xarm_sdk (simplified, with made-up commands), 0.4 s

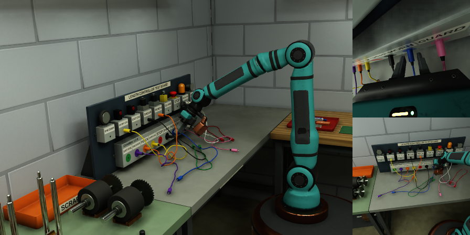R 666 225 65, 44 41 -80, 19 -91 -36, 30. Camera -695 1761 668, 64 -72 -25, -75 -65 -5
arm.set_servo_cartesian([665.9, 224.6, 64.6, -156.0, -28.7, -0.1])
arm.set_gripper_position(228)

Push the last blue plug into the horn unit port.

arm.set_servo_cartesian([654.0, 219.0, 78.0, -156.2, -28.8, 0.5])
arm.set_gripper_position(249)
